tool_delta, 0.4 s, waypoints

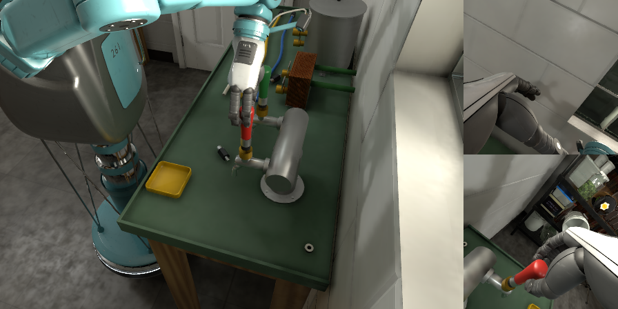R 22 405 483, 0 100 0, -35 0 -94, 32, tips 15 23 124, 24 70 126, 6 70 125. L 61 153 741, 33 35 -88, -94 1 -35, 96, tips 15 12 123, 21 -106 124, 4 -106 125. Base. Camera 704, -1 74 68, 100 2 0

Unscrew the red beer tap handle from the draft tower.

R501500500500500497488t500506500i500492500m500494500 L500500500
